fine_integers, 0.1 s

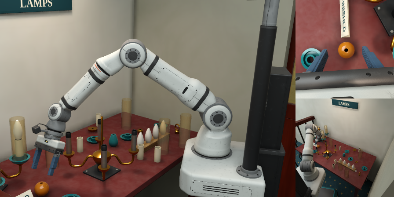R 694 217 110, 17 41 -90, 93 -37 0, 79. Camera 92 1384 809, 16 -94 -30, -98 -18 4
69438,21722,10952,-23492,-15871,-5476,7900

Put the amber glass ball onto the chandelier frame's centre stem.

70143,22182,8690,-24110,-14516,-6279,7900
